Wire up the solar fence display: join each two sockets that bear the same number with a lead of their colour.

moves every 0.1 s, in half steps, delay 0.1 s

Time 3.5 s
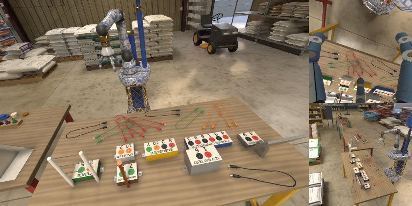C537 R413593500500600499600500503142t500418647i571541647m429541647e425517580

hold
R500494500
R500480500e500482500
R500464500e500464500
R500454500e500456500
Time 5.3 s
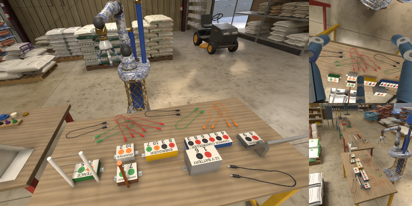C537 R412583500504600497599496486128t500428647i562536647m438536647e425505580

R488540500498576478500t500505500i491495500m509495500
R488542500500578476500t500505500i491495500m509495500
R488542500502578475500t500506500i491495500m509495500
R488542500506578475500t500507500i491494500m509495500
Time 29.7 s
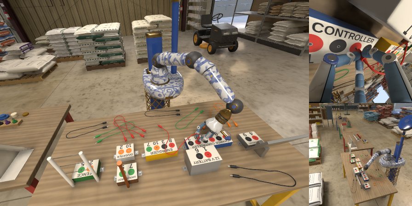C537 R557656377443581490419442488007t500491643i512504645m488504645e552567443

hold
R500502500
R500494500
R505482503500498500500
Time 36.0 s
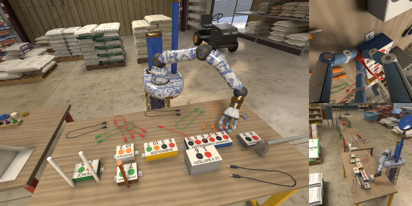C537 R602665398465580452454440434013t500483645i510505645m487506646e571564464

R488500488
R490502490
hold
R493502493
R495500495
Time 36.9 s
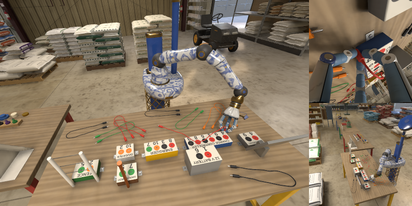C537 R602665399464580452454440434012t500484646i511506645m488507646e571564465

R508486513
R511480516
R511472516
R508468513
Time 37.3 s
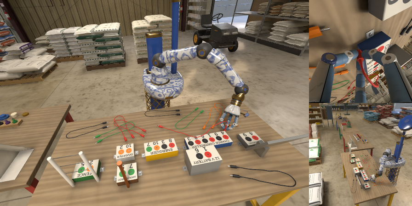C537 R604662402464580451455439435010t500486645i510505644m488506645e572562466

R505476507
hold
Rm509496496
hold
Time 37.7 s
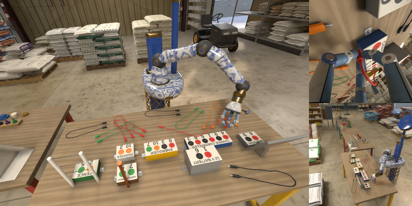C537 R605658403464580451455439435010t500486645i510505644m488506645e572559468

hold
hold
R498490500
R493478497501504496500t500508497i491496496m511494494
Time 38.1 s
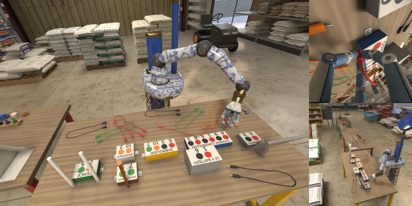C537 R605658403464580451455439435010t500486645i510505644m488507645e572560468

R480460489502514489500t500508496i490496495
R464446480503528481500
R442440469506544473500t500508496m511493493
R425444462508556466500
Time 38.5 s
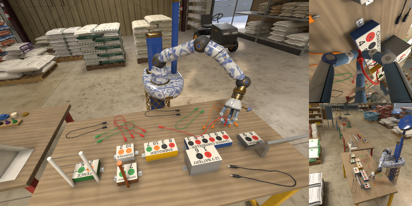C537 R600649400466584458439446441009t500486645i509505644m488507645e567552466

R413460456512564465500
R409474453513570467500
R408488451516572473500e429494441
R406492449516572477500e431506439
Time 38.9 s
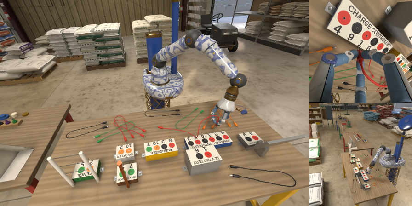C537 R581641391473594480408469476009t500486645i509505644m488506645e552542457

R404492449515568483500e436514444
R406490451516560487500
R418494457513548492500
R435504466510534496500
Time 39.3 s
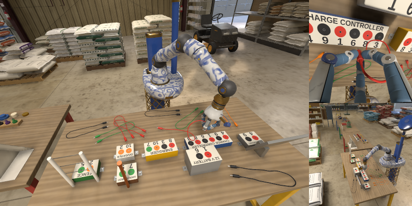C537 R562640381481598503404481519009t500486645i509505644m488506645e538545445

R460522480506520499500
R478534490504510499500
R491540497
R498540500
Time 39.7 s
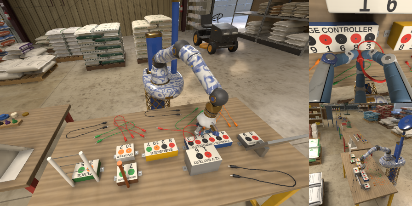C537 R554645377484598510407481532009t500486645i509505644m489506645e533550439

R500532500
R500520500i490497495m512494494
R500508500
hold
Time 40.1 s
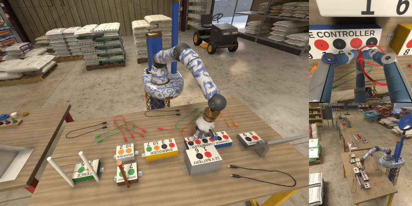C537 R554651377483598510407481531009t500487645i509506644m489507645e534554438

hold
R502506500498500500500t500509496i489496494m513493492
R504512497t500510495i488495493m514492491
R506514497
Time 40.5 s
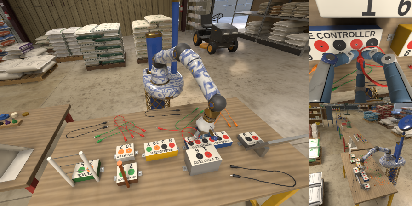C537 R554652377483598509407481532009t500487645i509506644m489507645e534554438

R504514497500500502500
R502512500
R502510500
R500510500
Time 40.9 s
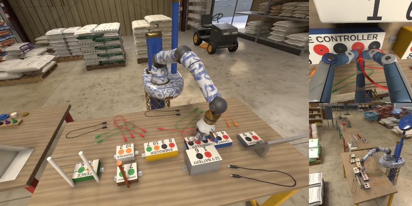C537 R555655377482598509407480532009t500487645i509506644m489507645e535557437

R498510500
R498506500
hold
hold
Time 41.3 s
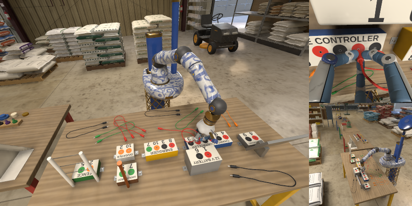C537 R555656376482598509407480532009t500487645i509506644m489507645e536558437

R500510500t500511494i486495492m516491490
R500514500m517491490
Rt500511494
R500506500i486494492
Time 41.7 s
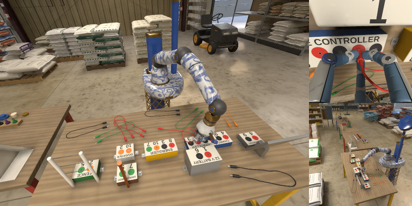C537 R555657376482598509407480532008t500488645i509506644m489507645e536558437

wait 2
R500502500t500505497i492497496m509495495
Rt500499500i499500500m501500500
R500500500i501500500m499500500
Rt500499500i501501500m499501500
R500494500497500494500t500498500i502501500m499501500
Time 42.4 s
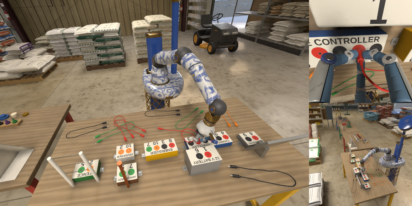C537 R555657376482598509407480532012t500486645i510507645m487508646e536558437

R500486500492500487500t500497500i502501500m498501500
R498480502491502483500
R500480502491502481500t500499500
R498482500491502483500t500498501i504502501m498501500
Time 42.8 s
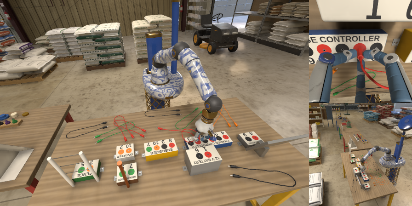C537 R555654376491600504406491533017t500483645i512508645m486509646e533552438

R498484502493502485500t500497501i505502501m497501500
R500490500496502490500m497501501
R500496500t500498501i503501501
R500500500500500500500
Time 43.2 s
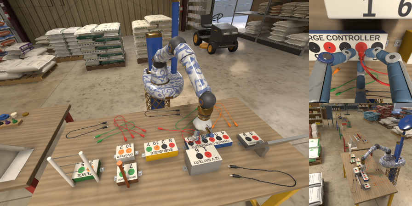C537 R555652376500600500406500534023t500481646i516510646m483510646e528546440

Rt500499501
Rt500502500i499499500m502498500
R498498500t500505500i497498500m504497500
R496498501t500505500
Rt500505500i497498500m504498500
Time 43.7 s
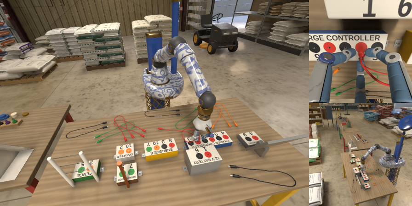C537 R555652376500600500406500534021t500482646i516510646m484509647e528546440

Rt500505500i497498500m504498500
Rt500505500i497498500m504498500
R500502500t500505500i496498500m504497500
R500508500t500505500i496498500m505497500
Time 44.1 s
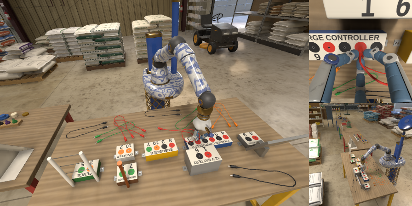C537 R555652376500600500406500534011t500488647i513507646m488507647e527546440

R500514500t500505500i496498500m505497500
R498518500t500499500i496498500m500500499
R498522500t500503498i496497498m505497497
R500528500t500506497i493496496m508495496
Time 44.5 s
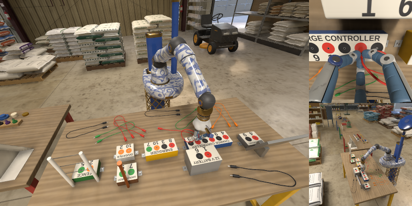C537 R555653377500600500406500534004t500492647i510506647m491505647e528546439

R500532500
R498538500
R498538500
R498540498
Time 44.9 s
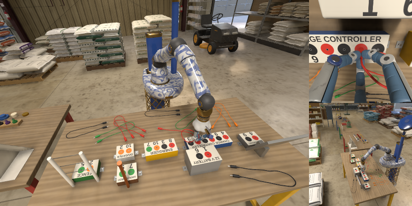C537 R555655377501600499406501534003t500492646i509505646m491505646e528548439

R498534498
R498514498
R498494498
R498490498
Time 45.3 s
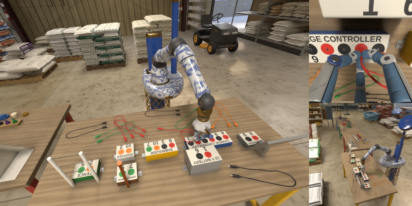C537 R555655377500600499406501534003t500492646i509506646m491505646e528547439

Rm508496496
R498494498t500507497i493496496m510495495
Rt500508496i491495495m511495494
R500500500t500509495i490494494m512494493
Rt500510495i489494494m513493492
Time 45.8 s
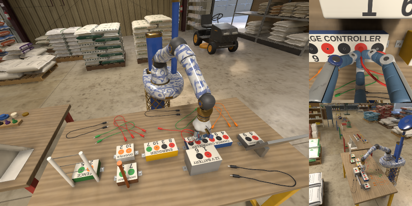C537 R555654377500600500406500534002t500493647i509505646m492504647e528547440

Rt500511494i488493493m514493491
Ri487493492m515492491
Rt500512493m516492490
R498496500t500507495i491495494m511494493
Rt500496498i500500498m500501497
R498494498t500487500i509505500m491506499
Rt500486501i510506501m489507500
R500498500i510506501m489507501
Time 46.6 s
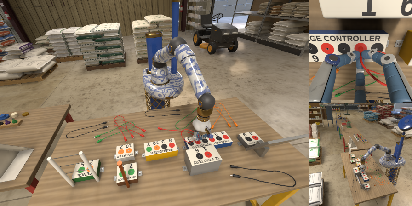C537 R555654377500600500406500534008t500488645i510506645m490505645e528546440

Ri505503501m495503501
hold
hold
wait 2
R500492500
